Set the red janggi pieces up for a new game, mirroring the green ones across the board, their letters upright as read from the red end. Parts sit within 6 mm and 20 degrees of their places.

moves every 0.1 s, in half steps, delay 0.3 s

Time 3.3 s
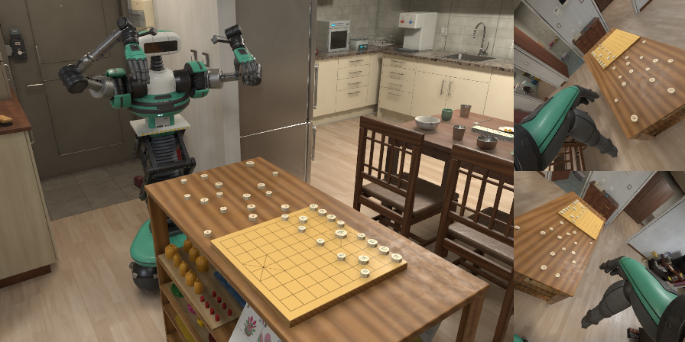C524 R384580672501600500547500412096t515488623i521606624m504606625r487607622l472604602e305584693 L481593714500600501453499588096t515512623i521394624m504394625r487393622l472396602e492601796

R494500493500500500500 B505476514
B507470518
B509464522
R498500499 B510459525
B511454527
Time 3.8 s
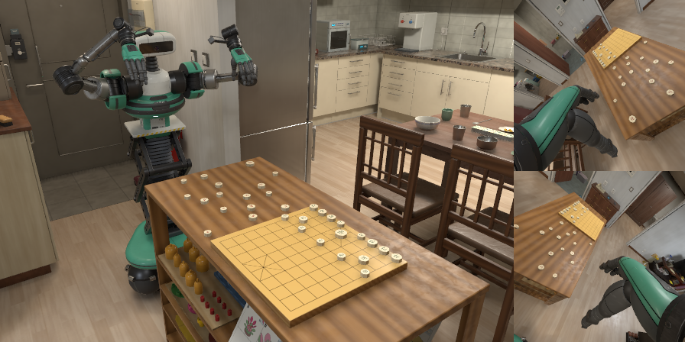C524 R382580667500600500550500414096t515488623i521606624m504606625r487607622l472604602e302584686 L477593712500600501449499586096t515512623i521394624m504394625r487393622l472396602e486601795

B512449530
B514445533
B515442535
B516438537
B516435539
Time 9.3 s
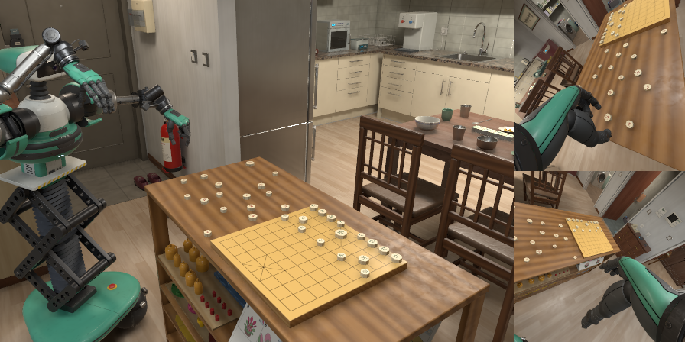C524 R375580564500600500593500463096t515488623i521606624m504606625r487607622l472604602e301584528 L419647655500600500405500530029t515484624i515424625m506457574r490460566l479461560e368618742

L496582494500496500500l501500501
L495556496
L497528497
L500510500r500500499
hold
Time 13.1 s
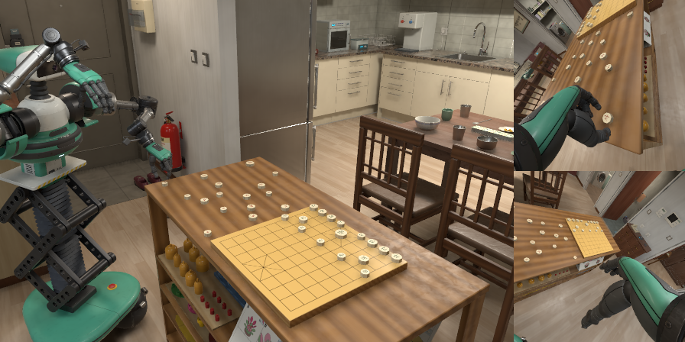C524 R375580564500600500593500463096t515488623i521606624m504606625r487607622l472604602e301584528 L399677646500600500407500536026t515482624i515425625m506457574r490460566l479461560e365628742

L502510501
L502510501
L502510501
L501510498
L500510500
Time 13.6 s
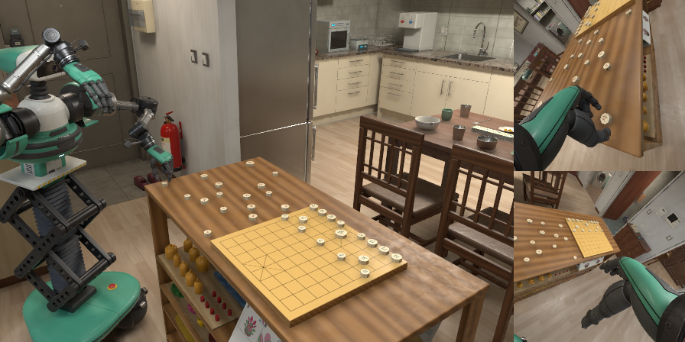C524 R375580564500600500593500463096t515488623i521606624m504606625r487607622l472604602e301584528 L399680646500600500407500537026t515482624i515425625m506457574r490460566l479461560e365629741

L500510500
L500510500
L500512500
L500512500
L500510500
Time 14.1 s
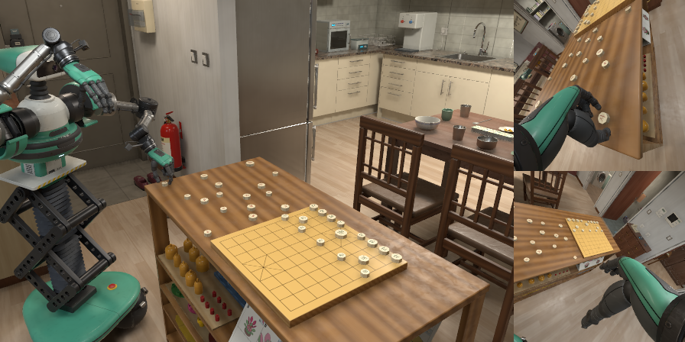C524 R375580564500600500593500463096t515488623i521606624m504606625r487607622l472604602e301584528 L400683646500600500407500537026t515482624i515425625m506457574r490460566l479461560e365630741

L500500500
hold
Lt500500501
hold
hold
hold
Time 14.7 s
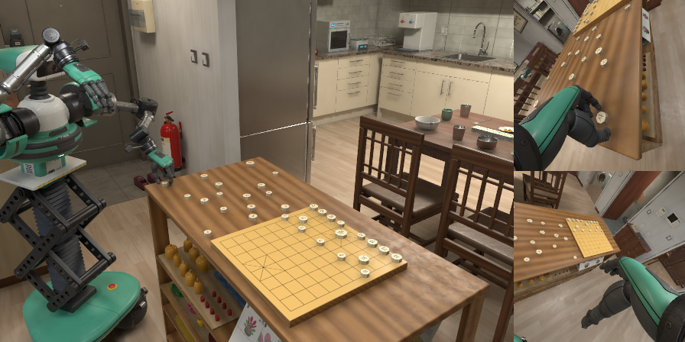C524 R375580564500600500593500463096t515488623i521606624m504606625r487607622l472604602e301584528 L400685646500600500407500537026t515482624i515425625m506457574r490460566l479461560e365631741

Lt500497500i500501501
L502500501499502502500t500494500i500503501
Li500504500
Lt500494500i500506500
Lt500494500i500506500
Li500505500
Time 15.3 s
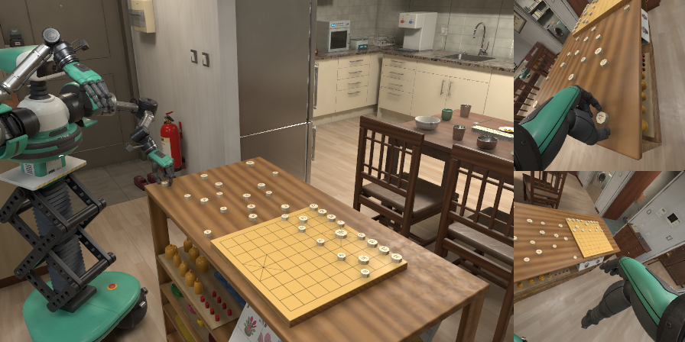C524 R375580564500600500593500463096t515488623i521606624m504606625r487607622l472604602e301584528 L400685646499600500408499538021t515478625i515427626m506457574r490460566l479461560e365630741

Lt500494500i500506500
Lt500495500i500506500
Lt500494500i500506500
L499498502t500495498i500505498m500500499l500500499
L499486502t501491497i501510497m500500497r500499498l500500498
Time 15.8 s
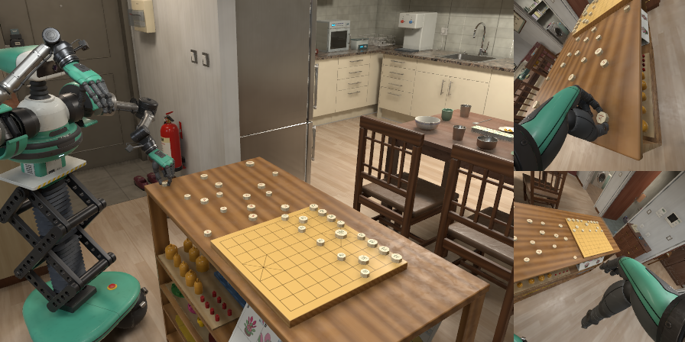C524 R375580564500600500593500463096t515488623i521606624m504606625r487607622l472604602e301584528 L400685646499600500408500538011t515471625i515434626m506457574r490460566l479461560e365630741

L500470500t501486495i502514495r500500497l500500497
L500458500m500500497r500500497
L500452500t501486496i502514496m500500497r500500497l501500497
L500450500m500500497r500500497
L500452500m500500497r500500497l501499498
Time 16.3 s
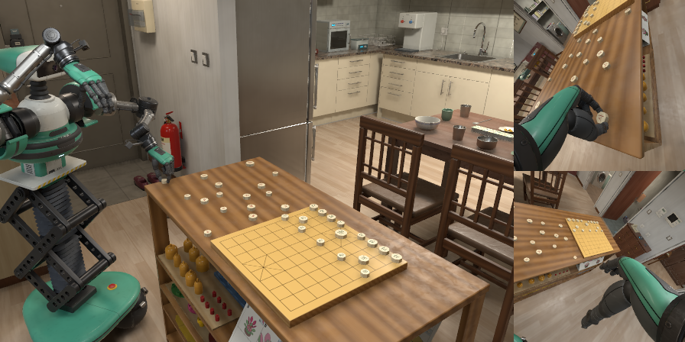C524 R375580564500600500593500463096t515488623i521606624m504606625r487607622l472604602e301584528 L400680646499600500408500538008t515469624i515436625m506456572r490460564l479461557e365629742

L500472500m500500497r500500497l500500498
L500490500
Lm500500497r500499497l500500498
hold
Lm500500497l500499498
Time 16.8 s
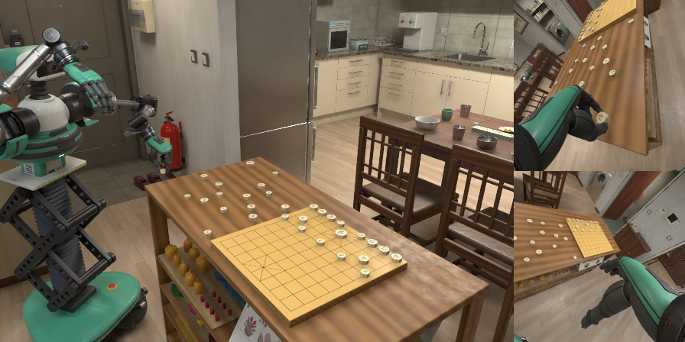C524 R375580564500600500593500463096t515488623i521606624m504606625r487607622l472604602e301584528 L400670646499600500408500538008t515469624i515436625m506456567r490460559l479460554e366626742

B502498500
Lm500499498r499499499l500499499 B507495500
B511492500
B516489500
Lr500498499l500499500 B520485500
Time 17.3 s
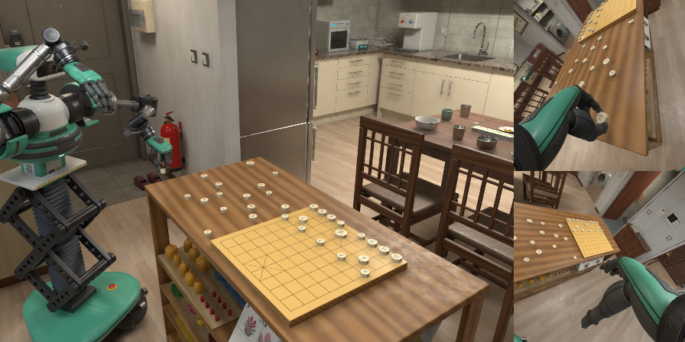C524 R375579564500600500593500463096t515488623i521606624m504606625r487607622l472604602e301584528 L400670646499600500408500538008t515469624i515436625m507456563r490459557l479459551e366626741

B524482500
B528480500
B531478500
B534475500
B537473500
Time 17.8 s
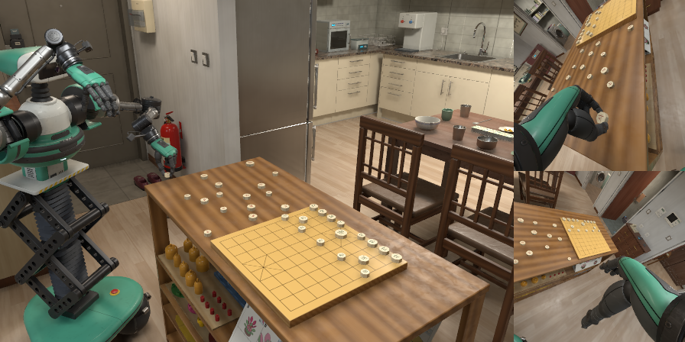C524 R382580552500600500593500463096t515488623i521606624m504606625r487607622l472604602e307584518 L407670634499600500408500538009t515469624i515436625m507455562r490457556l478458551e372626731

B539472500
B540471501
B541470501
B541469500
B541469500
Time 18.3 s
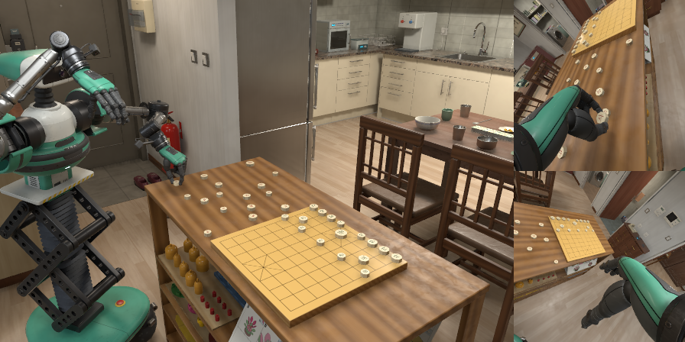C524 R395580531500600500593500463096t515488623i521606624m504606625r487607622l472604602e320584498 L421670613499600500408499538009t515469624i515436625m507455562r490457556l478458551e385626711

B541470500
B540472500
B538473500
B535474500
B533476500
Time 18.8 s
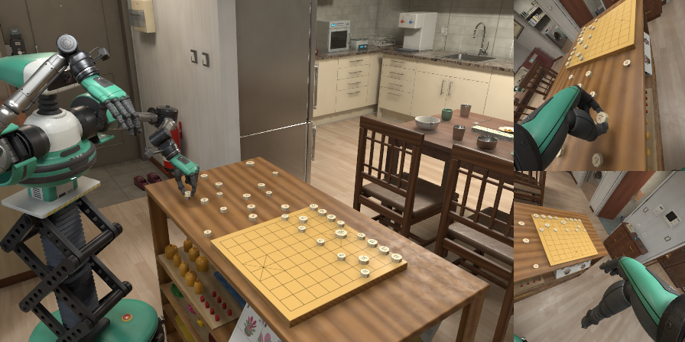C524 R410580508500600500593500463096t515488623i521606624m504606625r487607622l472604602e335584474 L435670590499600500407499538009t515469624i515436625m507455562r490457556l478458551e400626688

B530478500
B526481500
B522484500
B518487500
B514490500
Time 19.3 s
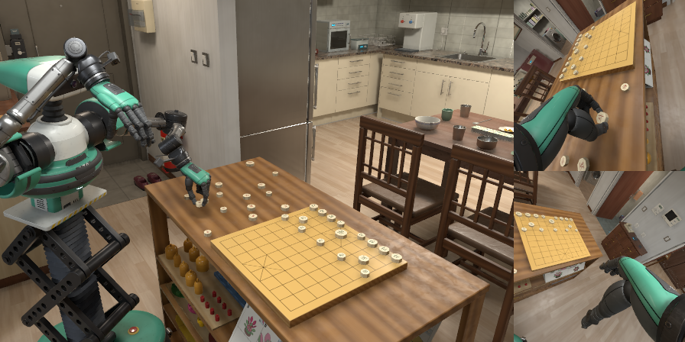C524 R422580489500600500593500463096t515488623i521606624m504606625r487607622l472604602e348584455 L448670571499600500407499538009t515469624i515436625m507455562r490457556l478458551e412626668

B509493500
B504496500
hold
hold
hold
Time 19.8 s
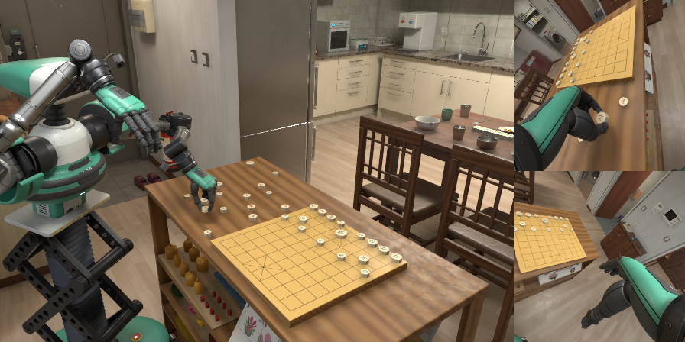C524 R428580480500600500593500463096t515488623i521606624m504606625r487607622l472604602e354584445 L453670562499600500407499538009t515469624i515436625m507455562r490457556l478458551e418626659

hold
hold
hold
hold
hold
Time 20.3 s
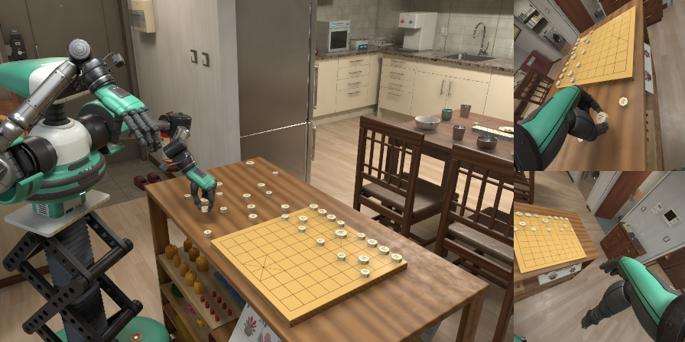C524 R427580481500600500593500463096t515488623i521606624m504606625r487607622l472604602e354584445 L453670563499600500407499538009t515469624i515436625m507455562r490457556l478458551e418626658

hold
L509498484
L519498465500498500500
L537496437500494500500
L552492411500492500500
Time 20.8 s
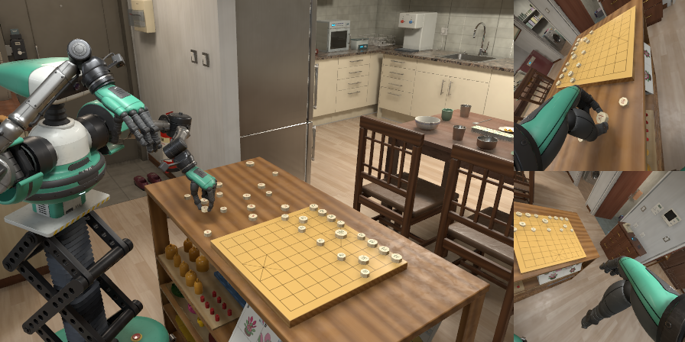C524 R427580481500600500593500463096t515488623i521606624m504606625r487607622l472604602e354584445 L453670562499600500407499538009t515469624i515436625m507455562r490457556l478458551e418626658

L560492393500492500500
L563494385499490497500e547512377
L563498385499490497500e536502376
L563500385499490497500e525496376
L565504386499490497500
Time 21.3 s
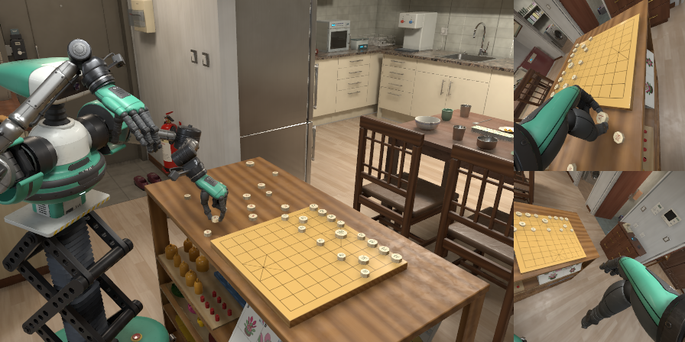C524 R427580481500600500593500463096t515488623i521606624m504606625r487607622l472604602e354584445 L465669540498600500405498532009t515469624i515436625m507455562r490457556l478458551e429633637

L564508388498492499500
L557510400498492499500
L545510417499492497500
L528506449
L514504478
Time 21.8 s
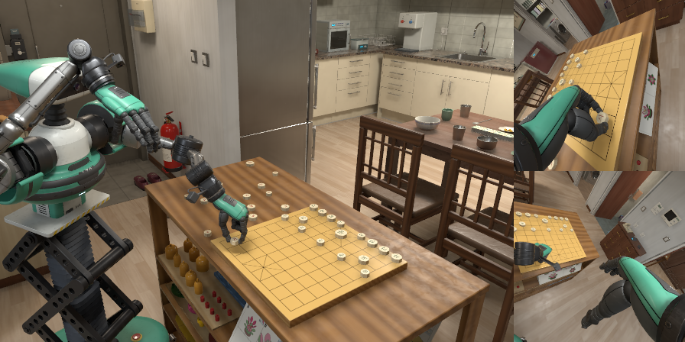C524 R427580481500600500593500463096t515488623i521606624m504606625r487607622l472604602e354584445 L481670509498600500403498524009t515469624i515436625m507455562r490457556l478458551e435632602

L507500494
L503500499
hold
L500500500
hold
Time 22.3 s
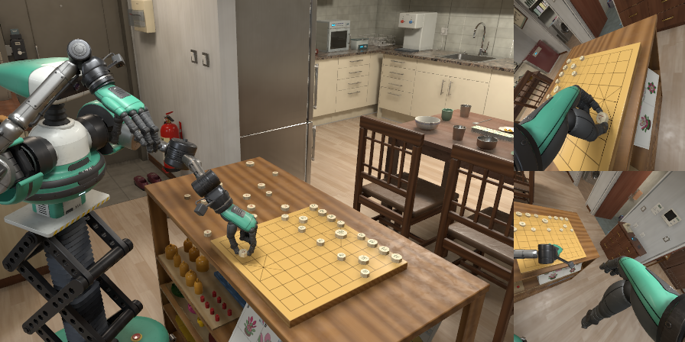C524 R427580481500600500593500463096t515488623i521606624m504606625r487607622l472604602e354584445 L486672500499600500402499522009t515469624i515436625m507455562r490457556l478458551e432629586

hold
L500500500
L498504499
L495508496
L493508495
L495508496
L495508496
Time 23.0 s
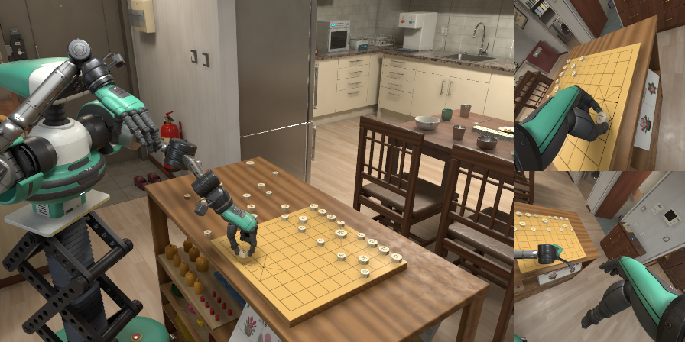C524 R427580481500600500593500463096t515488623i521606624m504606625r487607622l472604602e354584445 L486672499499600500402499522009t515469624i515436625m507455562r490457556l478458551e432629586

L497510497
L498510499
L500510500
L500510500
L500512500
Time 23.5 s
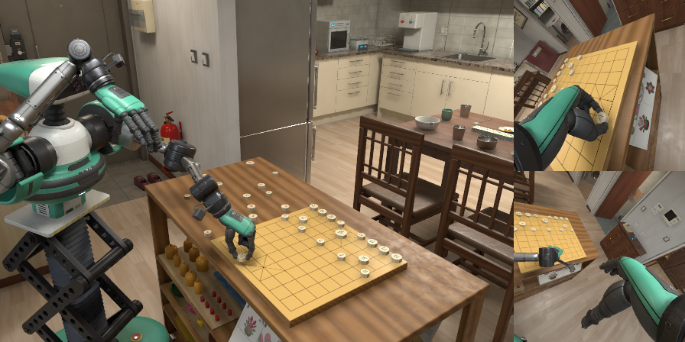C524 R427580481500600500593500463096t515488623i521606624m504606625r487607622l472604602e354584445 L485675498499600500402499522009t515469624i515436625m507455562r490457556l478458551e431630585

L500510500
L498510499
L498510499
L500500500
L500498500500500500500
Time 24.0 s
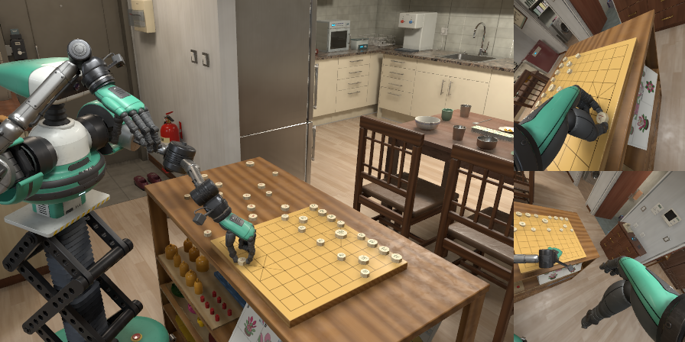C524 R427580481500600500593500463096t515488623i521606624m504606625r487607622l472604602e354584445 L485678498499600500402499522009t515469624i515436625m507455562r490457556l478458551e431632585

L500500500
hold
hold
hold
hold
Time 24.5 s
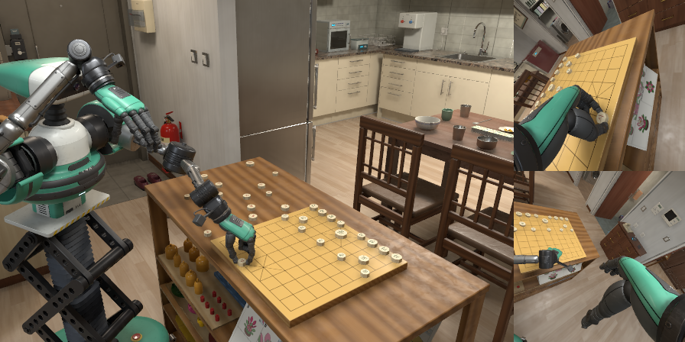C524 R427580481500600500593500463096t515488623i521606624m504606625r487607622l472604602e354584445 L485678498500600500402500522009t515469624i515436625m507455562r490457556l478458551e431632585

hold
L500502500
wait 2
Lt500493498i501507498
L500504500t500501500i500501500
L499502502i500499500
Lt500501500i500498500
L500500500t500501500i500497500
L500498500t500503500i500497500
L500484500t500509500i500491500m500501504r500502504l501502502
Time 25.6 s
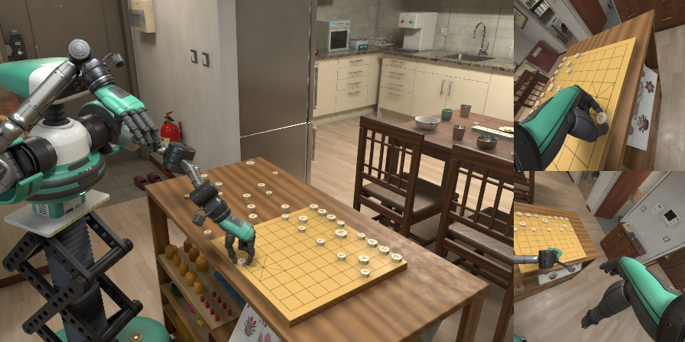C524 R427580481500600500593500463096t515488623i521606624m504606625r487607622l472604602e354584445 L485678498500600500402500522011t515471625i515435626m507455562r490457556l478458551e431632585

L500470504m500501506l500501503
L495466517499496497500t500505500i500496500m500500507r500502507l501502506
L490470535499492497500t500501500i500501500m500500506l500501504
L483480567500484500500m500500505r500500504
L477488597501478503500m500500504r500500502l500500502
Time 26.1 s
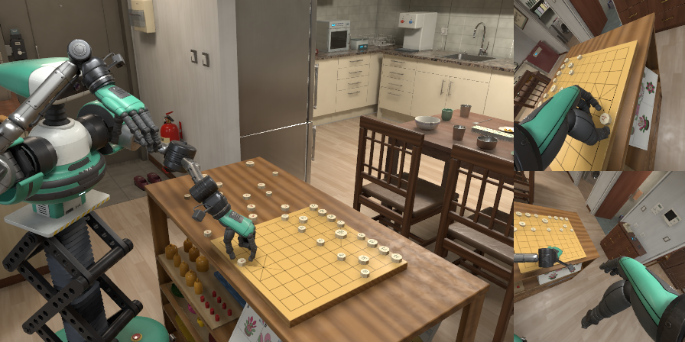C524 R427580481500600500593500463096t515488623i521606624m504606625r487607622l472604602e354584445 L485674499500600500402500521023t515479625i515426625m507456567r490459559l478459554e431631585

L474492615501474503500r500500502e510514595
L471494622502472501500e504510599
L468496623502472501500r500500501l501500501e496510598
L469496621501472503500e489508595
L469498621501472503500e481504594
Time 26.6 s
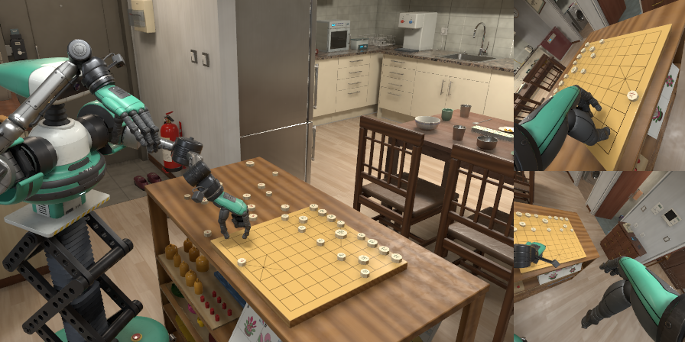C524 R427580481500600500593500463096t515488623i521606624m504606625r487607622l472604602e354584445 L480670522501600499400501503023t515480625i515427625m507456574r490459565l478461558e434634604

L468500623502470501500l500500501e474500593
L470514624502470501500e468500593
L471530622501472503500e461498594
L471528622503472503500
L471518622501470503500
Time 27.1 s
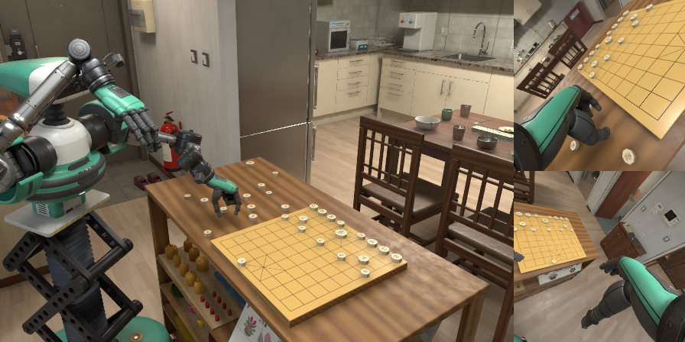C524 R427580481500600500593500463096t515488623i521606624m504606625r487607622l472604602e354584445 L472670555502600499403501476023t515480625i515427625m507456574r490459566l479461559e431636631

L469512621501470503500
L468508623502472501500
L469508621502472501500
L471510618501472503500
L474508604501476503500
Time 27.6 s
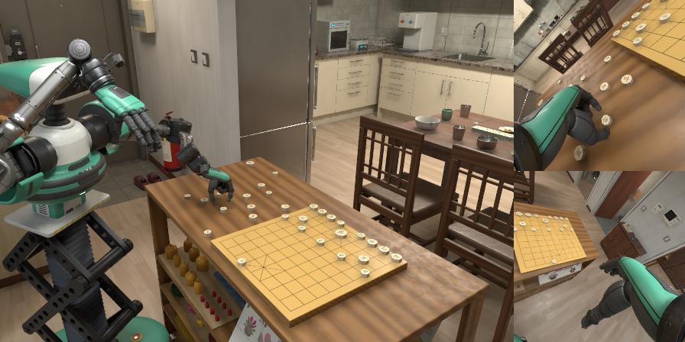C524 R427580481500600500593500463096t515488623i521606624m504606625r487607622l472604602e354584445 L464675588501600499413500451023t515480625i515427625m507456574r490459566l479461560e418631657

L480506585502480501500
L487506553500486500500
L493504523
L499500508
L501500503
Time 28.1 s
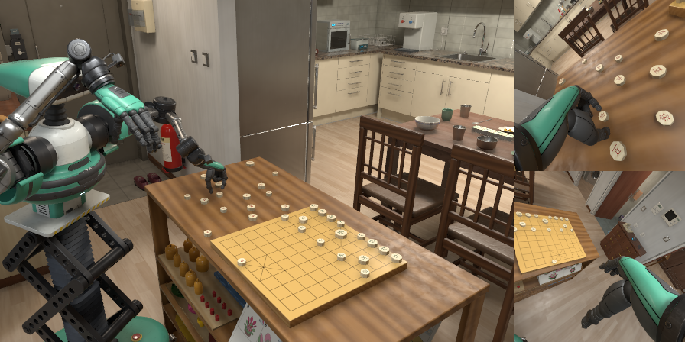C524 R427580481500600500593500463096t515488623i521606624m504606625r487607622l472604602e354584445 L458678616501600500426500433023t515480625i515427625m507456574r490459566l479461560e401614674

hold
hold
L507510505502502501500
L516522509502506501500
L513526505500506500500
